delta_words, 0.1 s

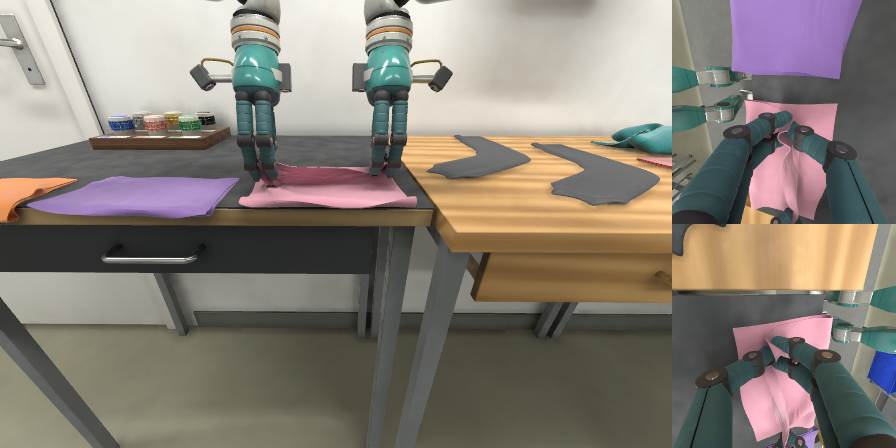R 67 112 371, 0 96 -27, 4 -27 -96, 0, tips 0 -18 143, 12 -5 144, -12 -7 143. L -101 112 364, 0 96 -26, 0 26 96, 0, tips 0 7 144, 12 0 146, -12 2 144. Base. Head 0 29. Camera 944, 0 48 88, 100 0 0

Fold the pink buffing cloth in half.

R left 1t500521490i500484490m500487491 L left 1 near 1 tipaway 0t500474484i500521487m500518490 B500500500 E500500
